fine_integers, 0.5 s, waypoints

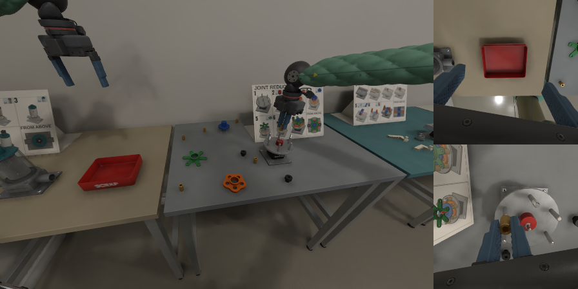R 767 -163 144, 0 0 -100, -81 -59 0, 14. L 555 523 343, 0 1 -100, 11 -99 -1, 110. Base. Camera 147 20 451, 80 15 -58, 19 -98 0
76723,-16268,14371,27988,-14226,40,1446,55507,52323,34260,-31311,-1730,-14,11000,0,0,0

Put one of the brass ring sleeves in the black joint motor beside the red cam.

76748,-16287,13844,28094,-14125,44,46,55470,52306,34278,-31314,-1731,-15,11000,17,30,2
